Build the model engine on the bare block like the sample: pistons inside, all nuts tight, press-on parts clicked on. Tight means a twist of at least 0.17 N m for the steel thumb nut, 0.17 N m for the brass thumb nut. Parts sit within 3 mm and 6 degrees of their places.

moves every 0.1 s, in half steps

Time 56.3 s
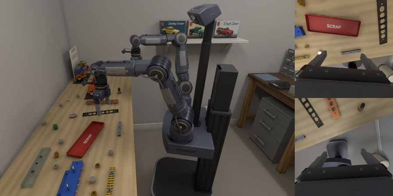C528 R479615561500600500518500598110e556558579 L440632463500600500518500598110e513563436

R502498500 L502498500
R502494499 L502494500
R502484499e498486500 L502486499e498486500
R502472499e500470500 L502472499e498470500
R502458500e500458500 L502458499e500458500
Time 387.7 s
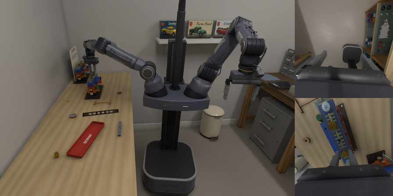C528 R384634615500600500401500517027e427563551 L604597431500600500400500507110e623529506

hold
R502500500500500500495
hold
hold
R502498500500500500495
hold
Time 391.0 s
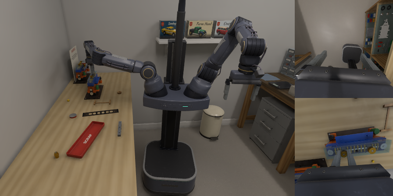C528 R384634615500600500495500400020e420581546 L604597431500600500400500507110e623529506

R502496499500590500500
R502496499500546500500
R504496499500514500500
hold
hold
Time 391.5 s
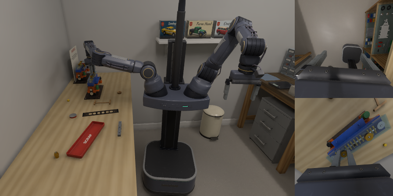C528 R384634615500600500455500411020e420582545 L604597431500600500400500507110e623529506

R504496499500498500510
R504496499500498500508
hold
hold
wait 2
R500500502500476500500
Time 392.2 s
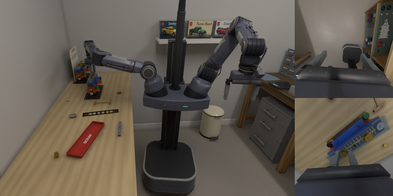C528 R385634615500600500456500410028e420582545 L604597431500600500400500507110e623529506

R501500502500436500500e500500502
R501498502500404500500
R502498500498394500500
R502498500498392500500e503488503
R503498503500390500500
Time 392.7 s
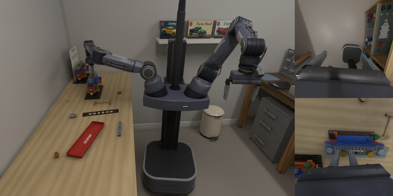C528 R384634615500600500532500405028e420580546 L604597431500600500400500507110e623529506

R502498500500390500500e502492499
R502498500500392500500
R502500500500390500500
R504498501500390500500e503488503
R504496501498392500500
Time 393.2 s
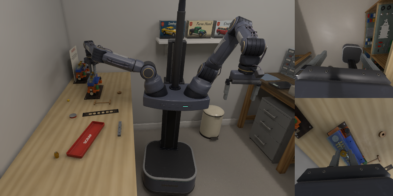C528 R384634615500600501597500474028e421577546 L604597431500600500400500507110e623529506

R501498502498392500500e506490501
R501498502500394500500
R501500502500390500500e504488501
R504498501500394500500
R504498501500392500500
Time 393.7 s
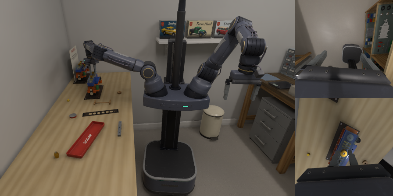C528 R384634615500600500575500566028e423573547 L604597431500600500400500507110e623529506

R504498501500392500500e505488503
R501498502500390500500
R501498502500390500500
R501496502500392500500e507484506
R504498501500392500500
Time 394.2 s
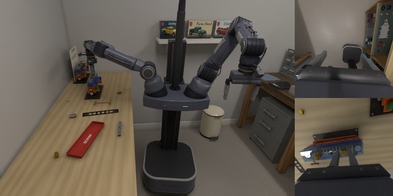C528 R384634615500600500486500599028e424569548 L604597431500600500400500507110e623529506

R502500500500394500500
R502498500500392500500e507486506
R502498500500394500500
R504498501500416500500
R502498500500458500500
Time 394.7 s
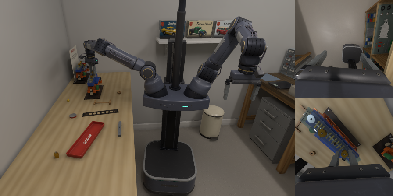C528 R384634615500600500413500549028e427565550 L604597431500600500400500507110e623529506

hold
hold
R501498502500500500495
hold
hold
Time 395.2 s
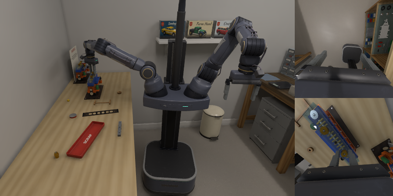C528 R384634615500600500410500544023e427565550 L604597431500600500400500507110e623529506

R504498501500502500495
hold
R506498500498500500495
hold
R506498500500500500495
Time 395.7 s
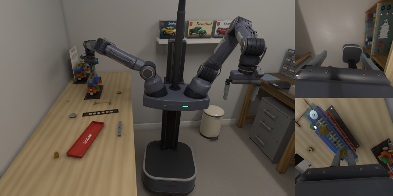C528 R384634615500600500410500544020e427565550 L604597431500600500400500507110e623529506

R506498500500526500500
R506498500500570500500e489516493
R506498500500602500500
R506498500500614500500
R506498500498616500500e491520494
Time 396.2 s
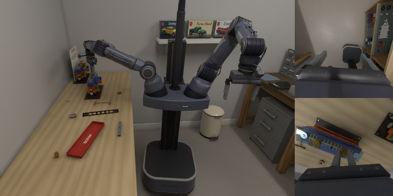C528 R384634615500600501452499588020e425567548 L603597431500600500400500507110e623529506

R506498500498616500500
R506498500498614500500
R506498500500616500500e491520494
R506498500498614500500
R506498500498614500500
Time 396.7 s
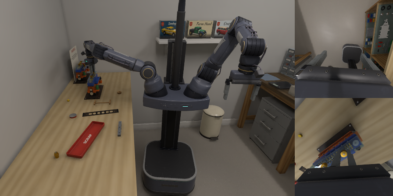C528 R384634615499600501551500586020e423572547 L604597431500600500400500507110e623529506

R506498500498616500500e493518496
R506498500498616500500
R505498497498616500500
R505498497498616500500e495518497
R505498497498616500500
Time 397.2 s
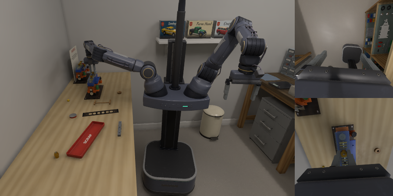C528 R384634615500600501600500499020e422576546 L604597431500600500400500507110e623529506

R504498499498616500500
R504498499500616500500e494516499
R504498499500618500500
R504498499500616500500e495518497
R504498499500616500500
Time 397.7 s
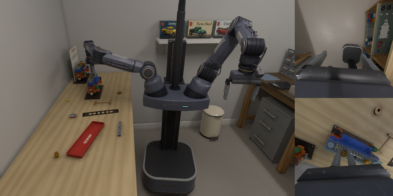C528 R384634615500600501551500414020e420580546 L604597431500600500400500507110e623529506

R504498499500616500500
R504498499500614500500e496514499
R504498499500614500500
R504498499500616500500e499510498
R504498499500594500500
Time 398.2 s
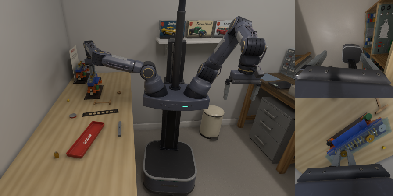C528 R384634615500600500452500412020e420582546 L604597431500600500400500507110e623529506

R504498499500548500500
hold
hold
R504498499500500500510
R504498499500500500508
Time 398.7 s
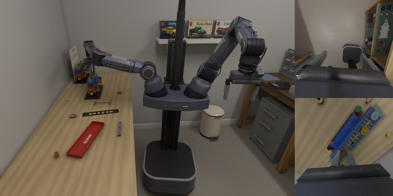C528 R384634615500600500435500424020e420583546 L604597431500600500400500507110e623529506

hold
hold
R502498500500494500500
R501498502500458500500e500502500
R501498502500418500500
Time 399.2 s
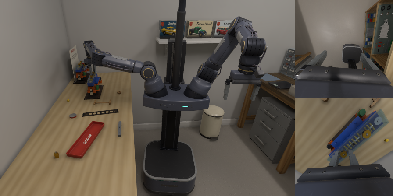C528 R384634615500600500452501412028e420583545 L604597431500600500400500507110e623529506

R504498501500396500500e500496500
R502498500500392500500
R502498500498392500500
R501498502498390500500e503490503
R503498503500394500500
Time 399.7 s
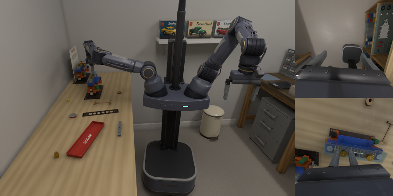C528 R384634615501600500546500411028e420580546 L604597431500600500400500507110e623529506

R502500500500392500500
R502498500500392500500e504488501
R502498500500390500500
R504498501498392500500e503490503
R504496501498392500500
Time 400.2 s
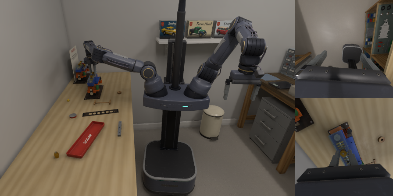C528 R384634615500600500599500488028e421577546 L604597431500600500400500507110e623529506

R501498502500390500500e503488503
R501498502500390500500
R502500500500390500500e503488503
R504498501500392500500
R502498500500392500500
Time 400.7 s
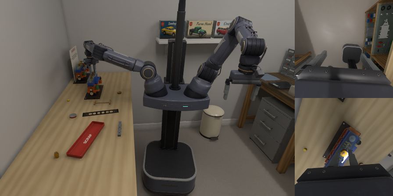C528 R384634615500600501564499577028e423573547 L604597431500600500400500507110e623529506

R503498503500394500500e505488505
R503498503500394500500
R502498500500394500500
R502498500500390500500e505486505
R502498500500390500500
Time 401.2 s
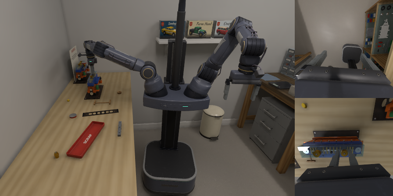C528 R384634615500600500473500596028e424569548 L604597431500600500400500507110e623529506

R503500503500390500500
R501498502500400500500e506486508
R502498500500434500500
R502498500
R504498501500496500500
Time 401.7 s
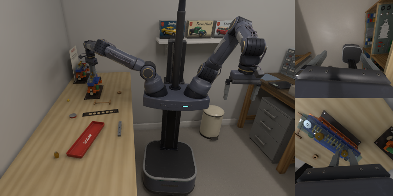C528 R384634615500600500424500565028e426566549 L604597431500600500400500507110e623529506

R504498501500500500495
hold
hold
R502498500498500500495
hold
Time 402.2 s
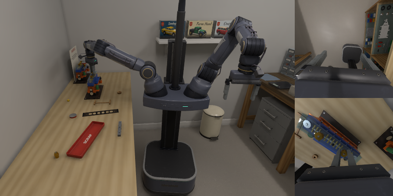C528 R384634615500600500424500565020e426566549 L603597431500600500400500507110e623529506

R504498499500500500495
hold
R504498499500502500495
R504498499500508500500
R504498499500544500500
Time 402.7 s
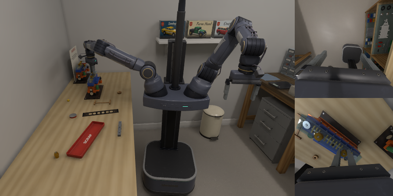C528 R384634615500600500427500569020e426566549 L604597431500600500400500507110e623529506

R504498499500584500500e491516494
R504498499500606500500
R504498499500612500500
R504498499500612500500e491518494
R504498499500612500500
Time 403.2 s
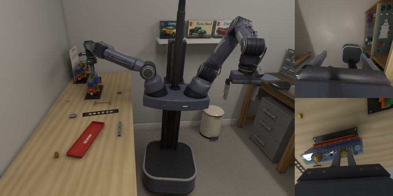C528 R384634615500600500504499600020e424570548 L604597431500600500400500507110e623529506

R504498499500610500500
R504498499500612500500e493518494
R504498499500612500500
R504498499500612500500e493520494
R504498499500612500500
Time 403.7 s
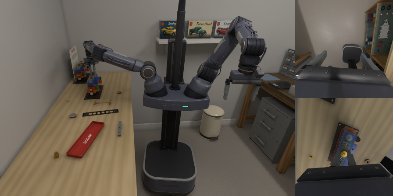C528 R384635615500600500590500543020e422574547 L604597431500600500400500507110e623529506

R504498499500612500500
R504498499500610500500e495516497
R504498499500610500500
R504498499500612500500e495516497
R504498499500612500500
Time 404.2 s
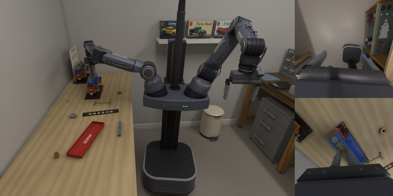C528 R384635615500600500585500447020e421578546 L604597431500600500400500507110e623529506

R504498499500614500500e497514497
R504498499500612500500
R504498499500610500500e497514497
R504498499500604500500
R504498499500570500500
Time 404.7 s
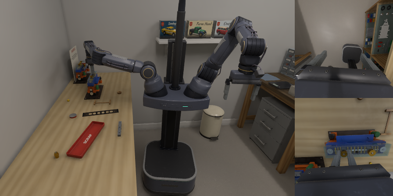C528 R384635615500600500508500400021e420581546 L604597431500600500400500507110e623529506

hold
hold
hold
R502498499500544500500e496512501
R502498499500580500500
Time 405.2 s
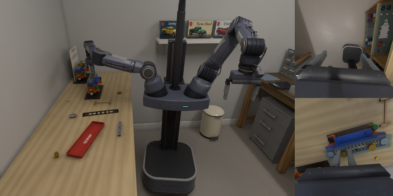C528 R384635615501600500483500401021e420582546 L604597431500600500400500507110e623529506

R502498499500566500500
hold
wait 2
R502498500500500500510
R502498500500500502507
hold
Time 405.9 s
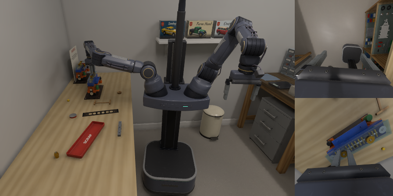C528 R384635615500600500464500407020e420582545 L604597431500600500400500507110e623529506

hold
hold
hold
R501498502500478500500
R501498502500436500500e499500504
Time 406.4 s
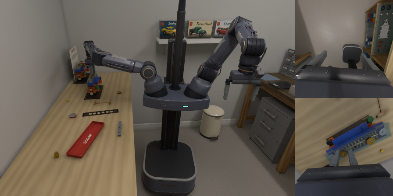C528 R384634615500600500476500403027e420582545 L604597431500600500400500507110e623529506

R504498501500406500500
R504498501500396500500
R502498500500394500500e502492500
R501498502500392500500
R502498500500392500500
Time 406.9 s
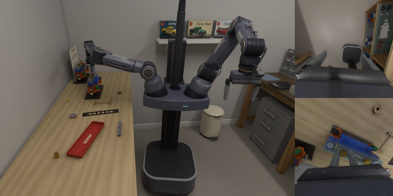C528 R384634615500600500565500424027e420580546 L604597431500600500400500507110e623529506

R502498500500394500500e504488501
R502486500500418500504
R499464496500454500500
R488458483502476499500
R473478460504474499500
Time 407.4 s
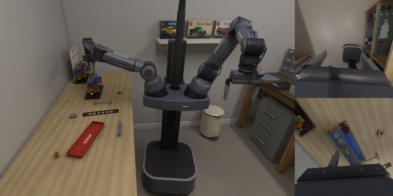C528 R382629612500600502595500468031e422575545 L604597431500600500400500507110e623529506

R460500447505466497500
R462510447506464500500e498510460
R460516447506462500500
R458524444506464500500
R457532442506462501500
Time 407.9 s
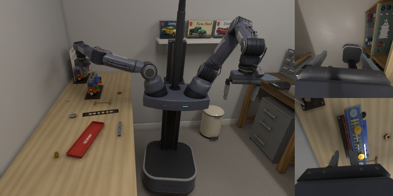C528 R371633597500600507600500501031e422577535 L604597431500600500400500507110e623529506

R460536447506464501500
R462538447505462503500
R458544446505462503500e501526463
R456544444505462503500e500530465
R456546444507462504500
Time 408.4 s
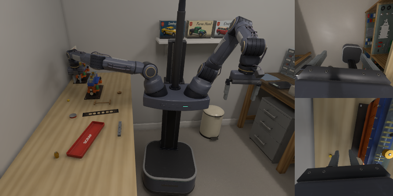C528 R360644582494599512594501535031e422582526 L604597431500600500400500507110e623529506

R457546442505462503500
R458544444505462503500
R456546444505462503500
R458544446507462504500
R463540450505466503500
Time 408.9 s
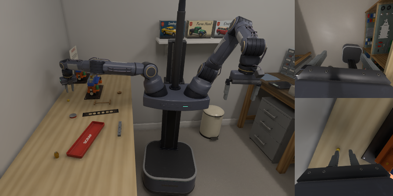C528 R348657567487598515576500565031e423589520 L604597431500600500400500507110e623529506

R472528462503474503500e498526491
R483518477501484502500
R494506492
hold
R501498502500500500500
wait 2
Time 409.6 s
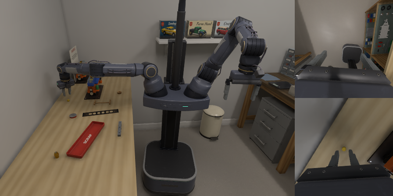C528 R345660562485598514569500572031e423593519 L604597431500600500400500507110e623529506

R501516504
R499534506
R499544506
R499542504
R500538502
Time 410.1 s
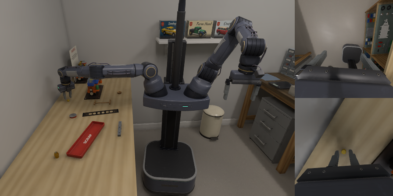C528 R344669563485598514570500572031e422597520 L604597431500600500400500507110e623529506

R501530502
R503518503
hold
hold
R502496500500500500491
hold
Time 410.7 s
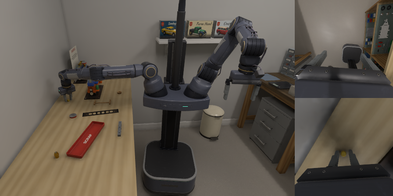C528 R344673563485598515570500572031e421600520 L604597431500600500400500507110e623529506

hold
hold
R501498502500500500492
hold
R501498502500500500492
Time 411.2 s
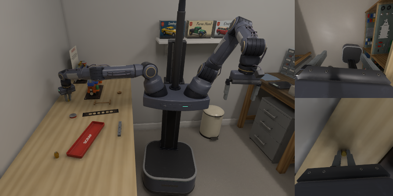C528 R344673563485598515570500572017e421600521 L604597431500600500400500507110e623529506

R502498500
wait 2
R508478508
R517456516e504476491
R533436533e507458487
R548432547e512450486
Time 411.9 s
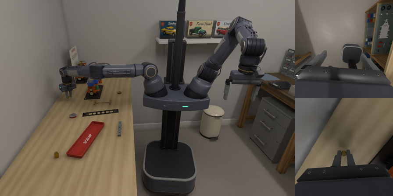C528 R347666566485598515570500572016e422595519 L604597431500600500400500507110e623529506

R554424555e513442491
R556426555e513442497
R556428555e512444503
R558428558e513448507
R558426556e511448513
